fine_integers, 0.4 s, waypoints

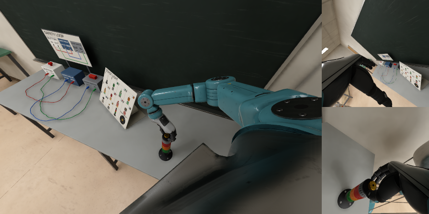R 315 -271 245, 0 1 -100, -99 -16 0, 32, tips 15 23 124, 24 70 125, 7 70 125. L 343 -66 979, 21 -1 -98, -98 0 -21, 96, tips 15 12 123, 21 -106 124, 4 -106 125. Base. Camera 76 -48 827, 52 -41 -75, -61 -79 0
31464,-27082,24495,-23910,20299,46,3194,1507,2332,12394,2419,7048,12506,662,7004,12484,34278,-6649,97893,-21091,21175,-2365,9600,1519,1197,12310,2119,-10567,12424,408,-10621,12529,0,0,0

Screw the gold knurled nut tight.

31405,-27161,24491,-28591,13025,-21,3168,1507,2257,12420,2421,7059,12506,664,7019,12488,34303,-6646,97896,-21119,21179,-2338,9600,1519,1197,12310,2119,-10567,12424,408,-10621,12529,-8,-6,-3
